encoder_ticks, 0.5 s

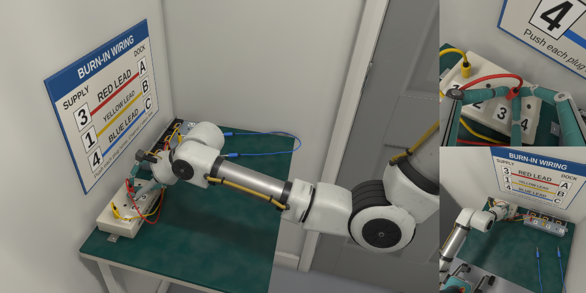R joints 17 -9 6 83 -7 -53 85, 718 -237 53, 72 -1 -70, -1 -100 0, 6, tips 0 -12 198, 6 6 198, -1 8 196. Torso joints 505. Base. Camera 319 288 669, 22 -76 -60, -96 -28 0
2237,1943,2117,2993,1970,1446,3015,6,0,-12,198,6,6,198,-1,8,196,505,0,0,2048

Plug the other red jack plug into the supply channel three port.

2241,1941,2117,2992,1964,1434,3016,13,0,2,194,-9,-5,190,9,-3,191,504,0,0,2048
